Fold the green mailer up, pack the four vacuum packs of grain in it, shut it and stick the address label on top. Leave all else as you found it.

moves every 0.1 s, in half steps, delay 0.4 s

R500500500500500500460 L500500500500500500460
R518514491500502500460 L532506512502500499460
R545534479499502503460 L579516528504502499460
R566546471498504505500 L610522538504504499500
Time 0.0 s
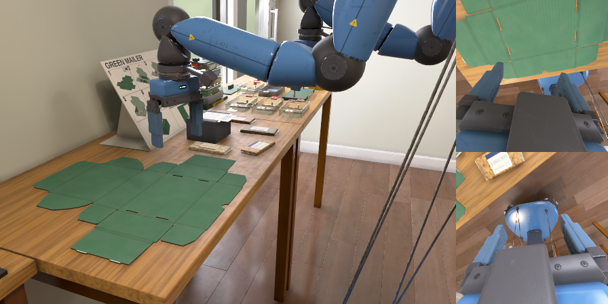C521 R556560530500600500571500570094e625527499 L473571448500600500571500570094e547526422

R574550470498504505472 L620522541503504497466
R574552470497504503500 L620524541503504497500
R568552470497506503500 L615526540505506496500
R560548473497506503500 L611526540504506494500
R553542476497504503500 L606526539504504494500
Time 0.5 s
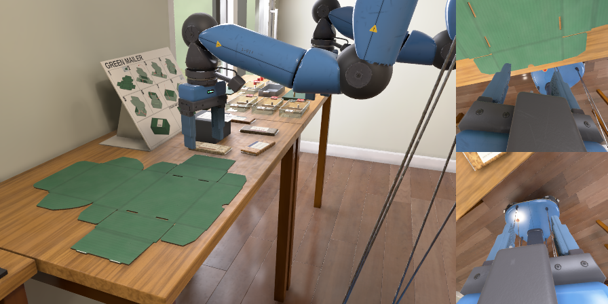C521 R566568526498600499573502569057e636529495 L490575454501600502572498569062e558529419

R544532480496504501500 L593522532502504495500
R534524483496504501500 L570514523503504497500
R522514490 L542508514503504497500
R509506497 L517504506
hold
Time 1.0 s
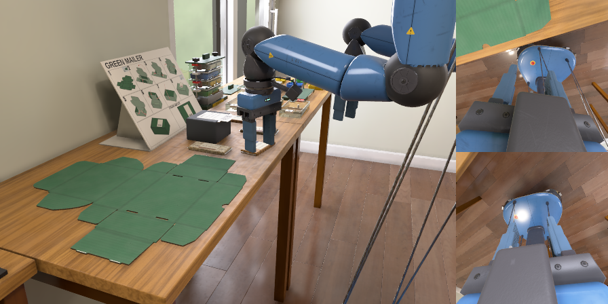C521 R583581518494600496575507565050e656530485 L521582465504600504575494565050e576530409

hold
hold
hold
B501500501
B504504508
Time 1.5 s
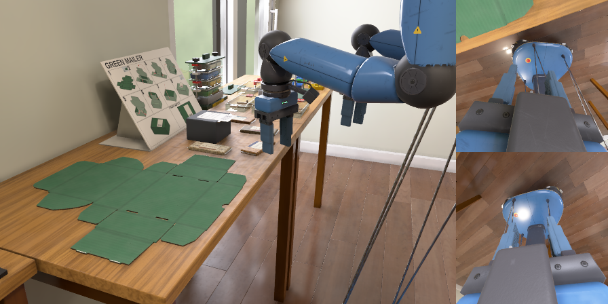C521 R587584517494600495576508564050e661529482 L529584467506600505577492564050e578530405

B511510520
B519516533
B525522544
B529527553
R493500498 B533531560
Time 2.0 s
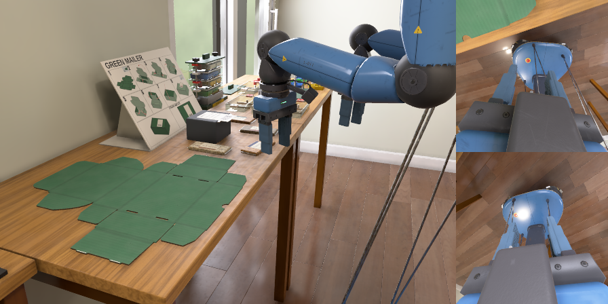C521 R585583516493600495575508566050e660529482 L527583466506600505576492565050e578530405

B535533564
B535533565
B534532564
B532530560
B528526552
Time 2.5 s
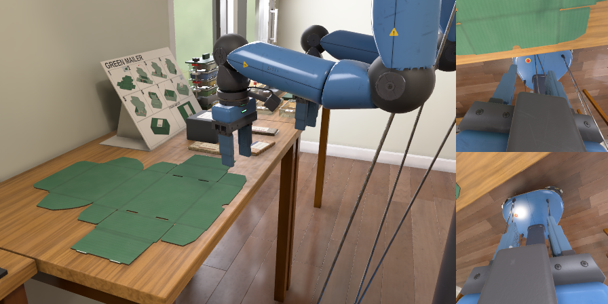C521 R548584507495600494561508579050e633529488 L502584447505600506562492578050e565530397

B523521542
B517515531
B510508518
hold
hold
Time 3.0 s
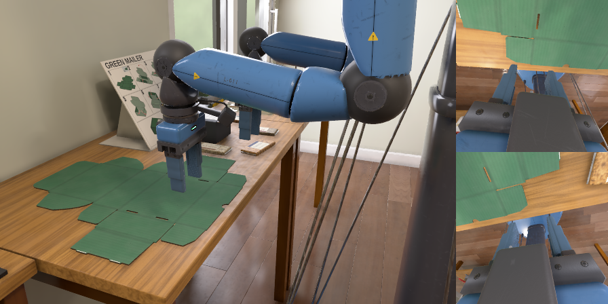C521 R511584488497600493542508590050e596529488 L478584419504600507543492590050e551530385

hold
hold
hold
hold
hold
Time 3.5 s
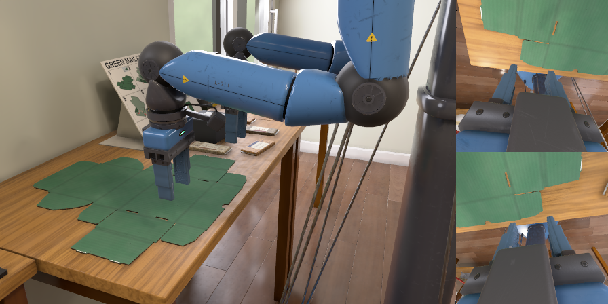C521 R505583484497600493538508592050e586529487 L475583413503600507539492592050e548530381

hold
hold
R503502501 L503502501
R500514500e500516500 L500514500e500516500
R497532499e500532500 L499532498e500532500
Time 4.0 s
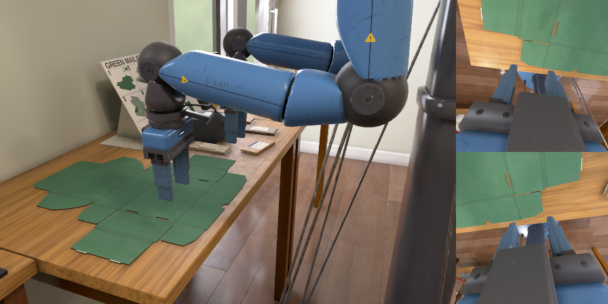C521 R504584483497600493538508592050e586529487 L475584413503600507539492592050e548530381

R497540499e500540500 L497540499e500540500
R500536500e500540500 L498536501e500540500
R503526501e500530500 L501526502e500530500
hold
R500500500 L502500499
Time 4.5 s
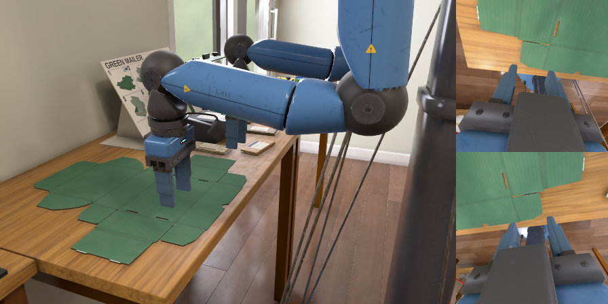C521 R505588484497600493538508592050e586532487 L475589413503600507539492592050e548533381

hold
hold
hold
R498526501 L498526501
R496552501 L498552501
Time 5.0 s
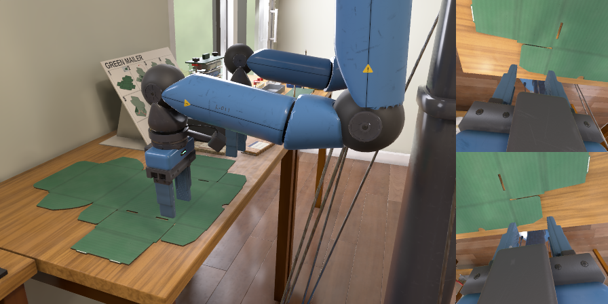C521 R505593484497600493538508592050e586538487 L475593413503600507539492592050e548539381

R496562501 L496562501500498500500
R496558501 L496558501
R498544501 L498542501
R500528500 L500526500
R502516499 L500516500
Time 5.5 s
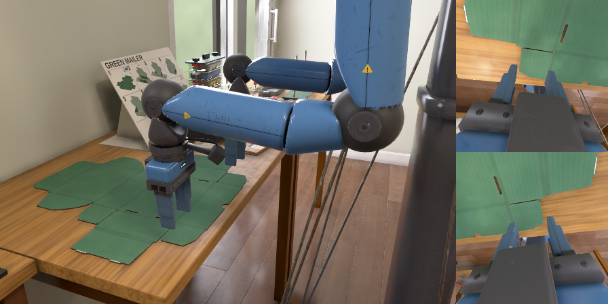C521 R504600484497600493538508592050e586538487 L475600413503600507539492592050e548539381

R502510499 L500510500
R502506499 L500506500
hold
hold
R497504491 L503504509
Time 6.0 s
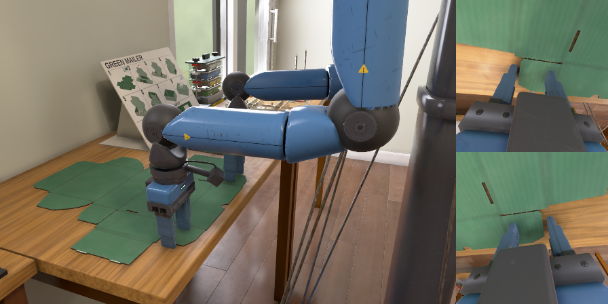C521 R504609484497600493538508592050e584539487 L475609413503600507538492592050e547539381

R494502485 L506504517
R494502483 L506504517
R496502489 L505504513
R497498491 L503500509
R497494491 L503494509
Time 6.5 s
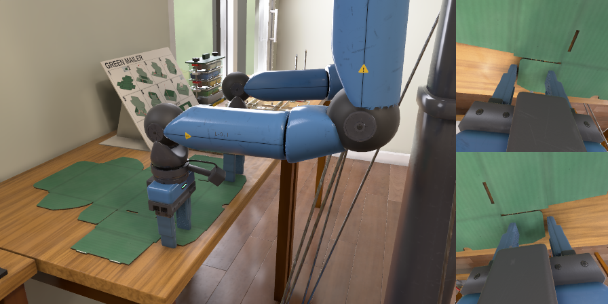C521 R503609483497600494538507592051e584539487 L475609414503600506538493592051e547539381

R495486491 L503488509
R495480491 L503482509
R494476489493500503500 L506478511507500497500
R493472488489500504500 L507474512511500496500
R491468482483498506500 L509468518517500494500
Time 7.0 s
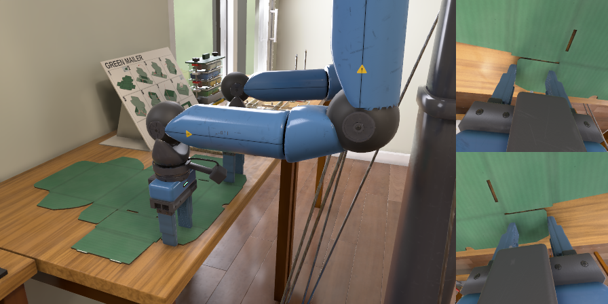C521 R503609482498600495538506592052e584539487 L475609415502600505538494592052e547539381

R490464478478498510500 L510464522522500492500
R487462471471500513500 L513464529529500487500
R484464463463500514500 L516466537537500484500
R481472454461500515500 L519474544539500483500
R477484449463500516500 L521484550537500484500
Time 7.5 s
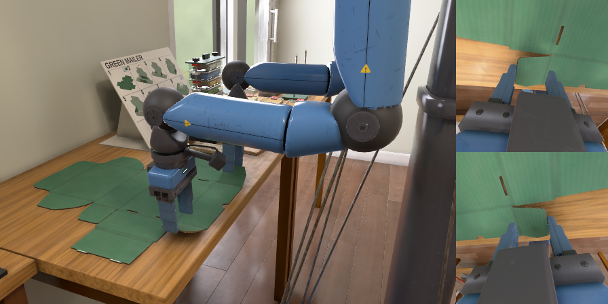C521 R502601481495599488538513592052e585538487 L476601417505599512538487592052e547539381

R475502445470500511500 L524502557531500486500
R475520443479500506500 L524522559522500490500
R475542445486500503500 L524542557512500493500
R477556451 L521556550
R480532463 L510532539
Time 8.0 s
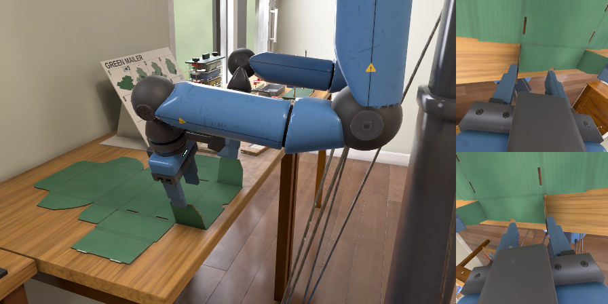C521 R499591471483590461534543584050e587538485 L480591426515591540534457584049e547539382

R492526473 L512526526
R498520484 L512522515
R499516492 L507518508
R499510496
L498504501
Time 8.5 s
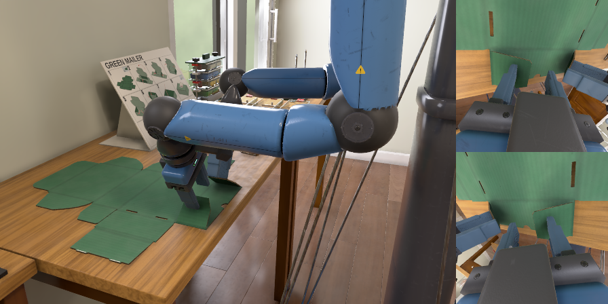C521 R493600459482587454534550580050e584539487 L484600439519587546533451581050e547539381

hold
R500502500
hold
hold
hold
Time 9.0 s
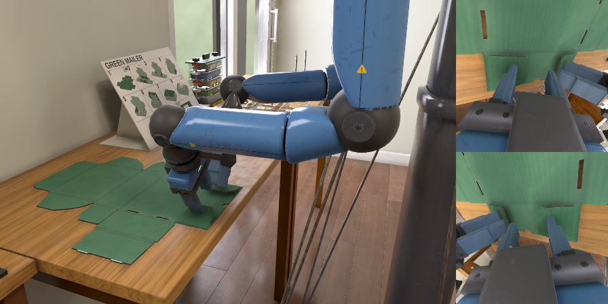C521 R493603457481587454533550580050e583539488 L486603440519587546533450580050e547539381

R505478513501498502500 L497476491
R512456527 L492454478
R517452541502500499500 L486452463
R520464548506500498500 L483464453496500501500
R521480552509500497500 L480482448488500502500
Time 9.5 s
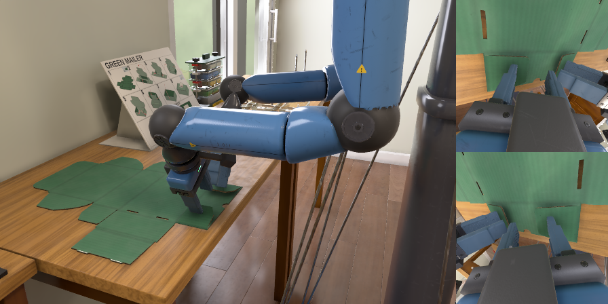C521 R493602458481587454533550580050e583539488 L486603440519587546533450580050e547539381

R516496554514500493500 L473498450482500504500
R482508560522500490500 L444510470478500508500
R445516563527500488500 L416516491474500512500
R427520561524500489500 L407518507478500508500
R422520555517500494500 L407520513483500506500
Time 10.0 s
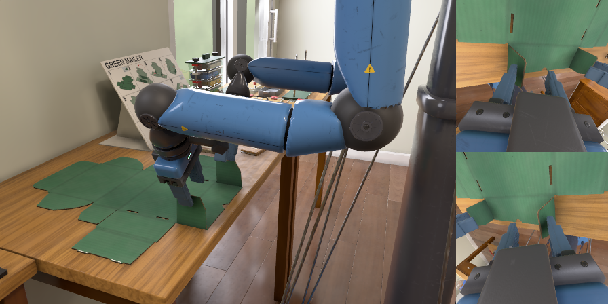C521 R498593470482589458533545583050e587538485 L481593428517589542533455583050e548539382

R425518551515500494500 L412518516485500506500
R429516550515500494500 L416516514486500507500
R429514550515500494500 L416516514488500507500
R426514549514500497500 L414516515488500507500
R426518549514500497500 L412518516486500507500
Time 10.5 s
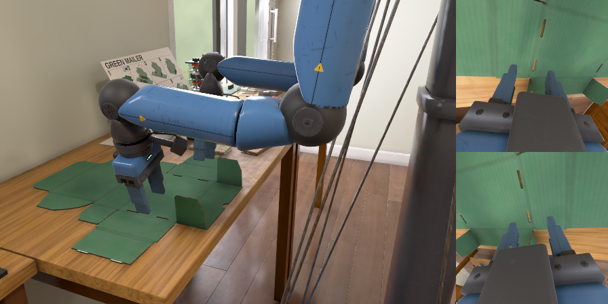C521 R482598486490597476536526590050e569540487 L458598427510597524536474590050e531539387

R430520547513500495500 L416520514487500505500
R449526536509500497500 L440526512491500503500
R472532521506500498500 L466532506495500504500
R490528508 L490528502
R500518500 L500518500
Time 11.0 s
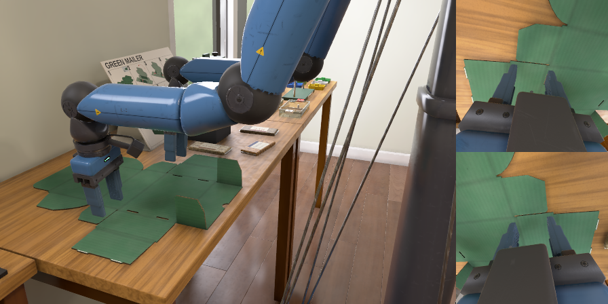C521 R462603499495599489537512592050e545536492 L434603431505599511537488592050e508534396

R504508499 L502508499
hold
R500504500 L502506499
hold
R499504498
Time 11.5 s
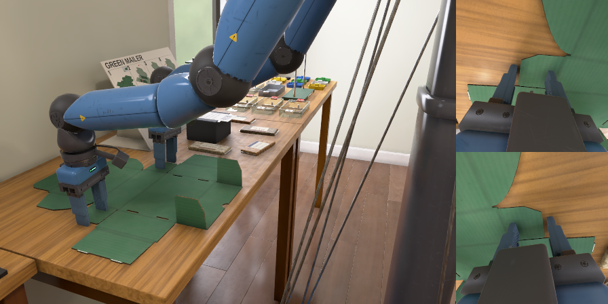C521 R456609503497600492537508593050e534531494 L428609433503600508537492592050e497528400

R495502491 L505506507
R492502484 L506504515
R492502484 L506504517
R494502489 L505504513
R495498491 L504500511
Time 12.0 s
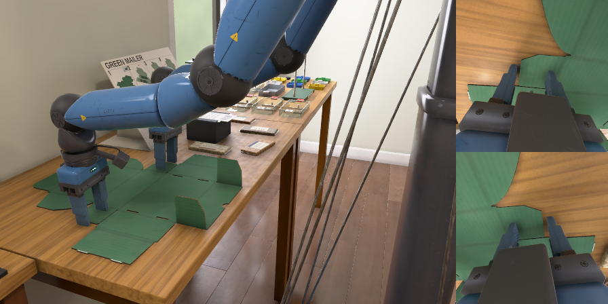C521 R456609503497600493537508593051e534531494 L428609433503600507538492592050e497528400

R495492493 L504496511
R495486491 L504488511
R496482489 L506482511
R497476486495500504500 L508476510506500498500
R496472484491500505500 L509472512509500497500
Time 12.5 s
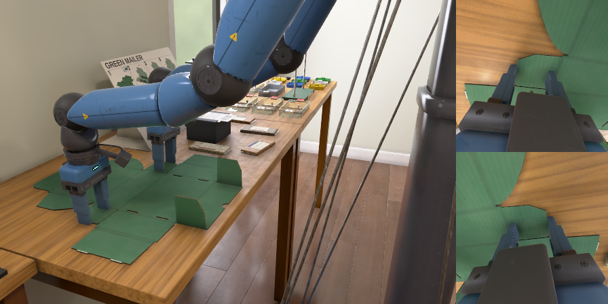C521 R456609502498600494537506593052e533531493 L428609434503600506537494592052e497528401

R493468481483500506500 L509470518517500494500
R492464478476500509500 L510466522524500489500
R489464470470500511500 L513464529531500486500
R486466463464498513500 L516466537535500485500
R483472455461498517500 L520474544537500484500
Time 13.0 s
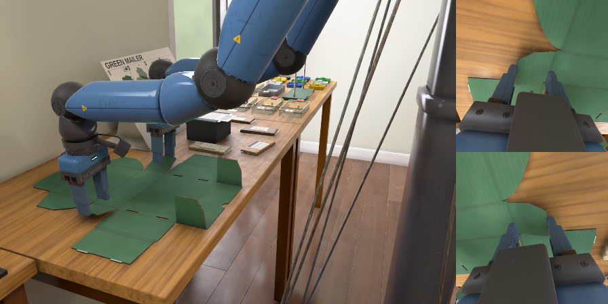C521 R455603501496600491537510592052e535532493 L428603435503600509537490592052e499529401

R479484450463500514500 L523484551537500484500
R477502444470500511500 L525502555529500487500
R476522443479500506500 L525522557520500490500
R478542446488500502500 L525542555512502493500
R480556452 L521558550
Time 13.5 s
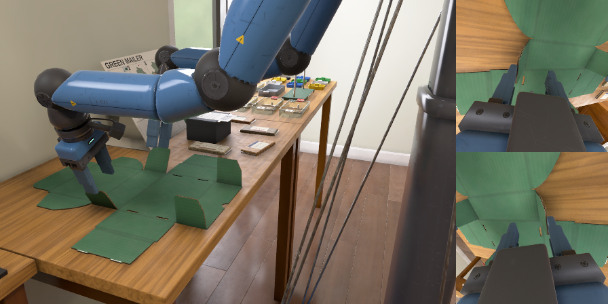C521 R452592493485592465534538586051e538533495 L431592443514593535535462586050e498529398

R478532463 L508534540
R490526474 L511526524
R500520483 L511520513
R502516489 L510516509
R500510496 L504510505
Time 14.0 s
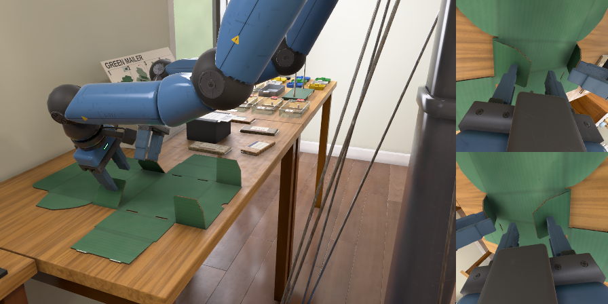C521 R446598480482587454532550581050e535532494 L437599457520587546533450580050e498529400

hold
hold
R498502501 L500502500
hold
hold
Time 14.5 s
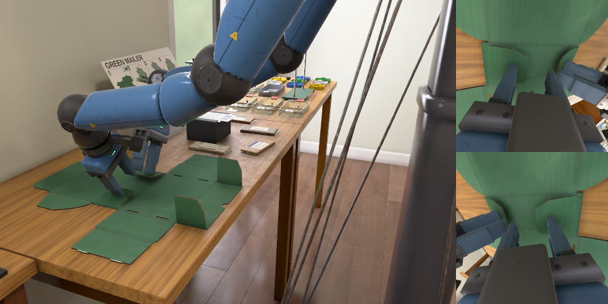C521 R446602476481587454532550580050e533531493 L439603459519586546533450580050e497528402

R505476513 L495476487
R509454529 L488454474
R515454541502502499500 L482454462498500501500
R520464548504502499500 L480464452494500502500
R523480551509500497500 L479480448491500503500
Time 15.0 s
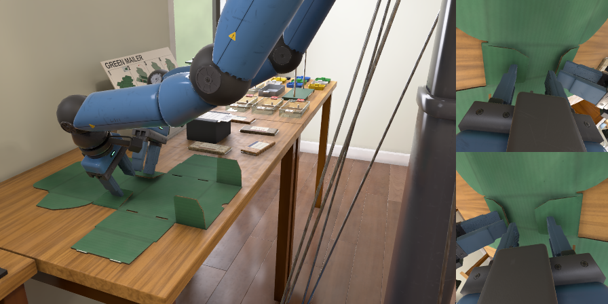C521 R445602477481587454532550580050e533531493 L438603459519586547533450580050e497528402

R527496550514498493500 L484494446485500506500
R554510529522500490500 L516508441478500508500
R582516514527500488500 L550518432472500510500
R588520525524500491500 L545520421476500511500
R579520547521500492500 L525520412480500510500
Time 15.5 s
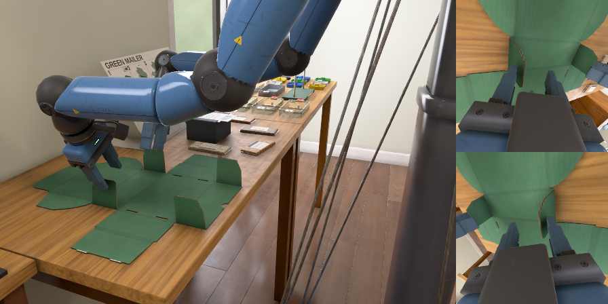C521 R450593489482589458534545583050e538533495 L433593447517589542534455583050e498529398

R573524558518500491500 L510524407481500507500
R568526562516500492500 L506526406483500506500
R568528562516500492500 L504526407483500506500
R567528558517500494500 L505528411483500506500
R552532542513500495500 L506532436487500505500
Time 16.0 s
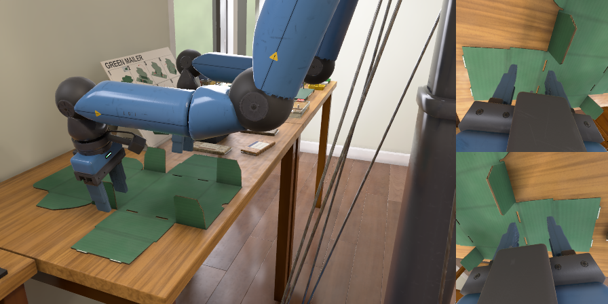C521 R471598499490597478537524590050e552537492 L441598426508597522537476590050e512535392

R531534525509500497500 L507536461491500503500
R513530512 L502530482
R501524504 L499522496
R498512501 L496512501
hold
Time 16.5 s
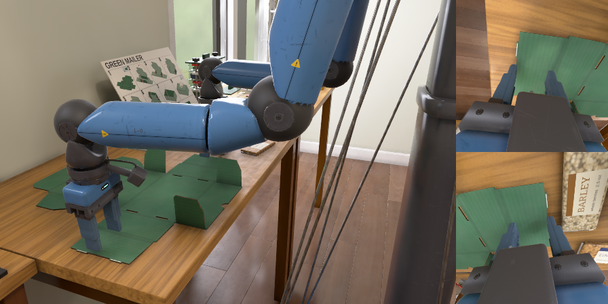C521 R487606513496600491538509592050e563539490 L443606404503600509537491592050e519537387

hold
R495504491 L503504509
R492504484 L507504519
R492502484 L507504519
R493502488 L505504513
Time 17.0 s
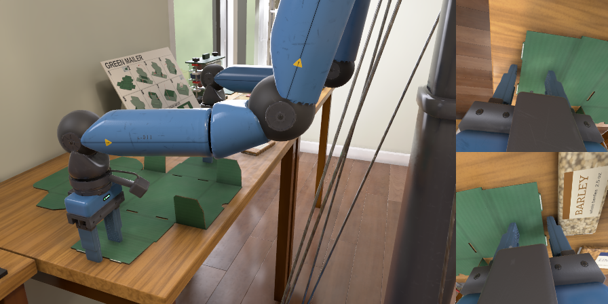C521 R488609514496600493538508592050e564539490 L443609403503600507537493592050e519537387

R495498491 L503500509
R495492491 L503494509
R495486491 L503488509
R497482491 L505482509
R496476489 L507476512
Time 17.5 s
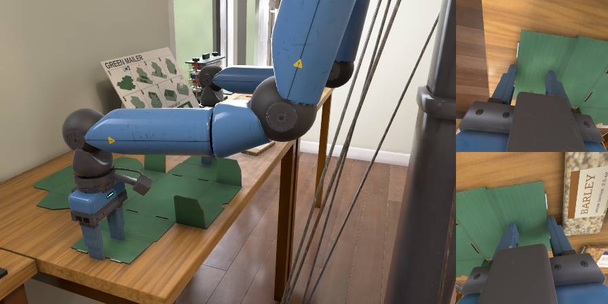C521 R487609513497600494538506592052e563539490 L443609405502600506537494593052e520538388

R495472487 L507472514
R494468483 L509470518
R492466478 L511468524
R489466470500498500500 L513468529502500499500
R486468467502498499500 L515470535498500501500
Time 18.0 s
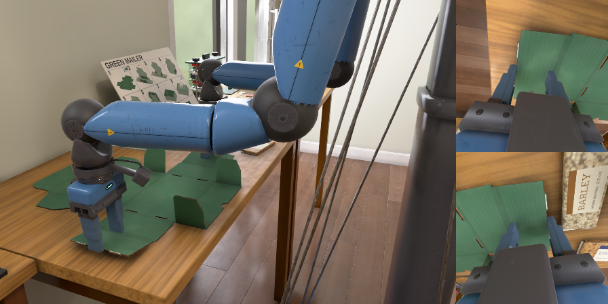C521 R487605512497600494538506592052e564539490 L443605405502600506537494593051e520538388

R484476463506500498500 L517476539494500502500
R484482463507500497500 L517484539492500501500
R490492474 L512494526
R495500487 L507502512502500499500
hold
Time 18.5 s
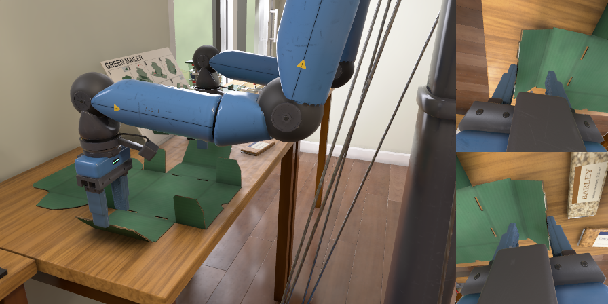C521 R485595507498600497538503593051e563539489 L446595411501600503537497593051e522538388

R499504496
hold
R500506500 L500508500
R506514517494500502500 L494516483507500495500
R513520536491500503500 L486520467511500494500
R517510545489500504500 L482512458511500496500
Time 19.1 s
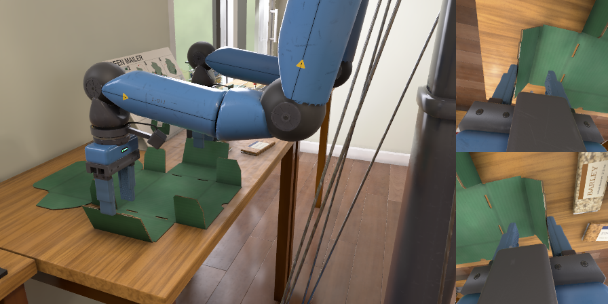C521 R483593503500600501538499593051e562539489 L447593415499600499537501593051e523538390

R516494537489496504500 L483494466512506498533
R505480479490476508500 L493476522512534515500
R493474417492452514500 L506464585512566532500
R492478388497438516500 L515466614509582535500
R497488384502430516500 L515474620504588533500
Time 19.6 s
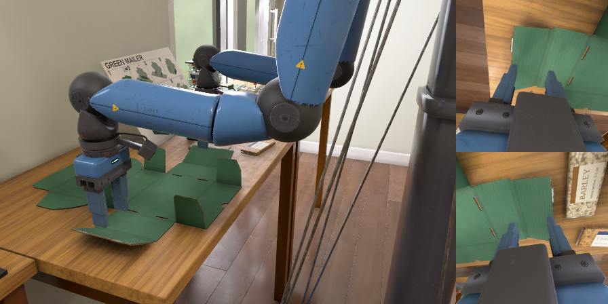C521 R486596509498600496537505593050e564539489 L445596408502600504538495593050e522538388

R504502385506424515500 L513492621500590528500
R508516388509420514500 L510510620494590519500
R518532393514418510500 L508534614491588510500
R526544403517418506500 L509556603489582500500
R531548418518424502500 L510570584490570491500
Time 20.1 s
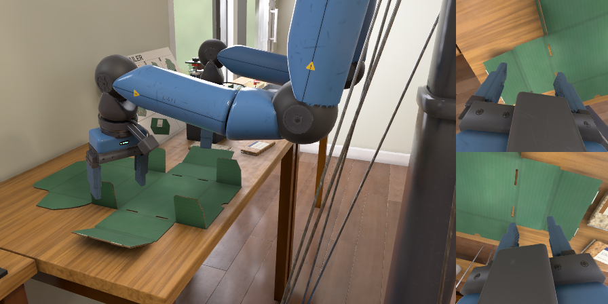C521 R485591490490599489493511599050e570540487 L446588428485598517583503555083e528539389

R534550430519434499500 L508574567491558486500
R530546444516444498500 L504562545493538488500
R527538458514456497500 L503540520498516494500
R518528474509472497500 L501524504
R508522488 L501520497
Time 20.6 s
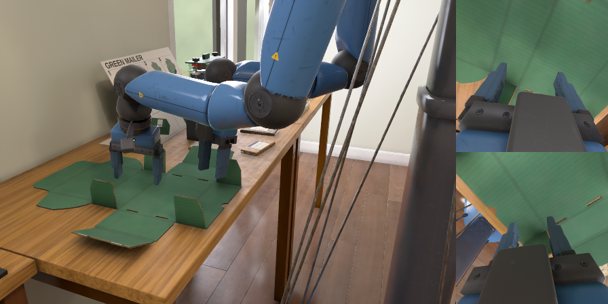C521 R491599463490599495426496567050e574540488 L448600457494598518597509480083e516535400

R501514497 L501524497
hold
R496506501
hold
R496504501500500500500
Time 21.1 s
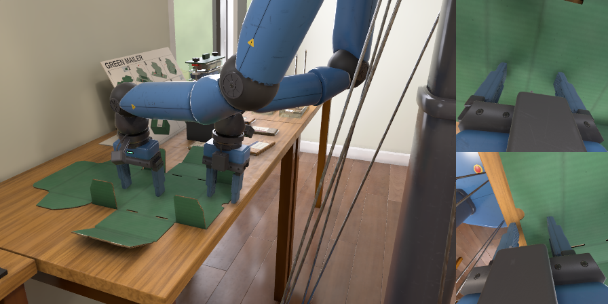C521 R497609453492600504408491537050e571539487 L449609463503599516593503463083e508531407

R491504503
R482504509
R477504513
R481504511
R486500507
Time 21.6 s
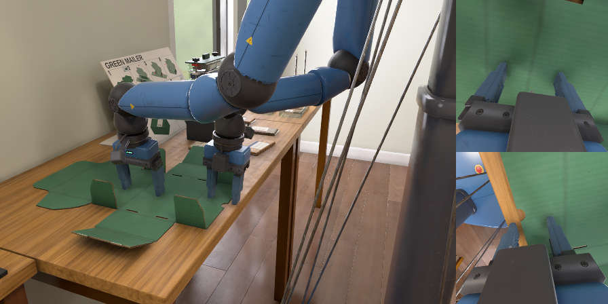C521 R497609453493600503408492537051e571540487 L449609463504599515593501463083e507531408

R488496507
R487490505
R489484504
R486478503501500504500
R484472504503500507500
